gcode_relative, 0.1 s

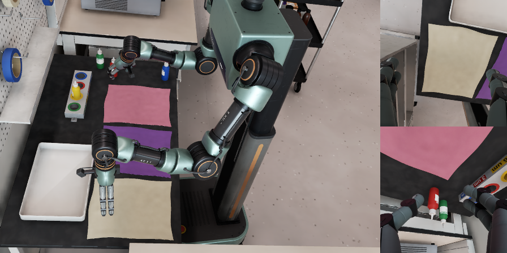R 441 -328 144, 18 -41 -90, 91 42 -1, 60, tips 0 -39 146, 12 38 147, -12 38 147. L 518 335 209, 0 0 -100, 0 -100 0, 126, tips 0 75 145, 12 -74 147, -12 -74 147. Base. Camera 515 1025 1288, -22 -65 -73, -98 17 14

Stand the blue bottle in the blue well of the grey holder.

T1 G91 G1 X-22.3 Y-6.6 Z0.0 A-0.4 B-0.3 C-1.6 S60.1
